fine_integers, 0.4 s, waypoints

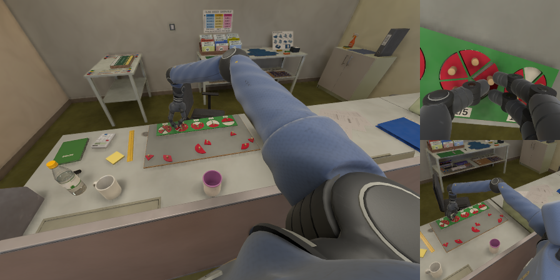R 1009 -349 56, 0 20 -98, 14 97 20, 1, tips 0 -12 176, 15 13 178, -15 8 177. Base. Head -34 42. Camera 128 -52 716, 62 -41 -67, -55 -83 0
100900,-34912,5629,-2237,-31039,-3164,63,0,-1235,17622,1517,1341,17836,-1517,816,17705,0,0,0,-5857,7285

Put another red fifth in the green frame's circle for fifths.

100843,-35209,5001,-2239,-30972,-3219,0,0,-977,17533,1517,877,17662,-1517,783,17691,6,-3,-2,-5834,7275
